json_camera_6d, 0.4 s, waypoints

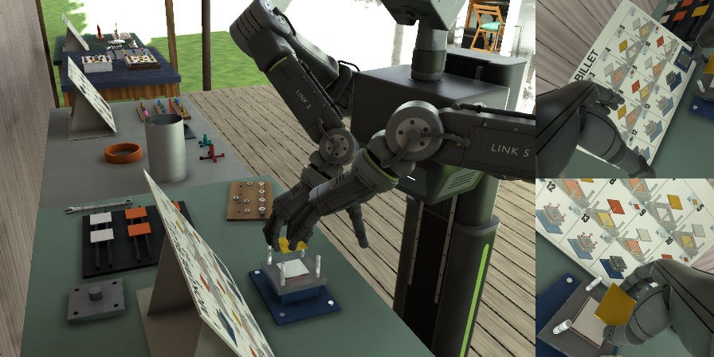R 45 121 927, -1 90 43, -94 14 -32, 47, tips 13 10 104, 19 70 106, 5 70 106, -9 35 51, -18 34 46. L 88 88 701, 0 91 42, 99 6 -11, 81, tips 13 10 103, 18 -89 104, 3 -90 105, -11 -90 102, -24 -88 86. Base. Camera 619, 0 -91 -42
{"right": {"position": [0.045, 0.121, 0.927], "rotation": [0.346, 0.402, -0.848, -0.938, 0.142, -0.316], "gripper": 0.047, "thumb": [0.013, 0.010, 0.104], "index": [0.019, 0.070, 0.106], "middle": [0.005, 0.070, 0.106], "ring": [-0.009, 0.035, 0.051], "little": [-0.018, 0.034, 0.046]}, "left": {"position": [0.088, 0.088, 0.701], "rotation": [0.126, -0.420, 0.899, 0.992, 0.056, -0.114], "gripper": 0.081, "thumb": [0.013, 0.010, 0.103], "index": [0.018, -0.089, 0.104], "middle": [0.003, -0.090, 0.105], "ring": [-0.011, -0.090, 0.102], "little": [-0.024, -0.088, 0.086]}, "base": [0.000, 0.000, 0.000]}

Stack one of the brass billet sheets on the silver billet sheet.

{"right": {"position": [0.049, 0.124, 0.926], "rotation": [0.348, 0.398, -0.849, -0.938, 0.144, -0.316], "gripper": 0.032, "thumb": [0.013, 0.014, 0.104], "index": [0.020, 0.069, 0.106], "middle": [0.004, 0.067, 0.105], "ring": [-0.009, 0.035, 0.051], "little": [-0.018, 0.034, 0.046]}, "left": {"position": [0.088, 0.088, 0.701], "rotation": [0.127, -0.419, 0.899, 0.992, 0.055, -0.114], "gripper": 0.081, "thumb": [0.013, 0.010, 0.103], "index": [0.018, -0.089, 0.104], "middle": [0.003, -0.090, 0.105], "ring": [-0.011, -0.090, 0.102], "little": [-0.024, -0.088, 0.086]}, "base": [0.000, 0.000, 0.000]}
